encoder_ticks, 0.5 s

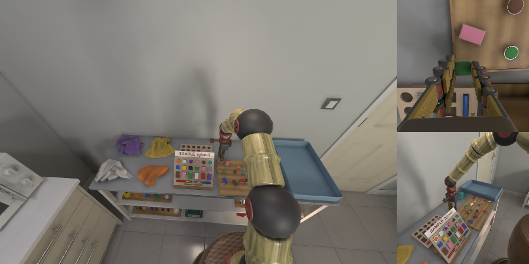R joints 12 30 33 76 0 41 92, 655 -134 873, -1 0 -100, -97 23 0, 25. Torso joints 246. Base. Camera 60 172 1742, 70 -16 -69, -22 -98 0
2185,2388,2423,2909,2044,2519,3092,25,246,0,0,2048

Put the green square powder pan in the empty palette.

2090,2508,2361,2774,2046,2591,3206,20,246,0,0,2048
